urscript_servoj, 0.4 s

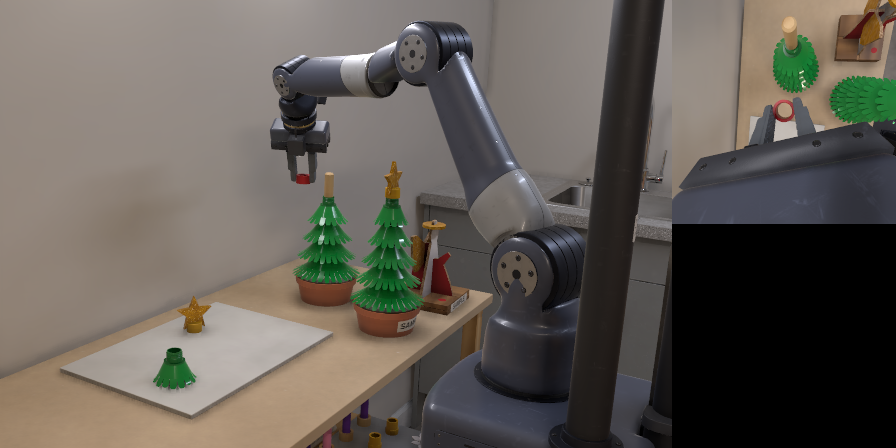R joints 16 43 52 -21 70 -123, 634 -245 301, 17 -40 -90, -93 -37 -1, 28. Torso joints 566. Base. Camera -239 1067 588, 50 -83 -24, -85 -52 3
servoj([0.2817, 0.7444, 0.9085, -0.3698, 1.2139, -2.1469])
rq_move(191)
set_torso([0.566])
set_base([0.000, 0.000, 0.0000])

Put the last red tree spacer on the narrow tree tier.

servoj([0.3956, 0.8883, 0.5813, -0.3633, 1.3935, -2.1889])
rq_move(255)
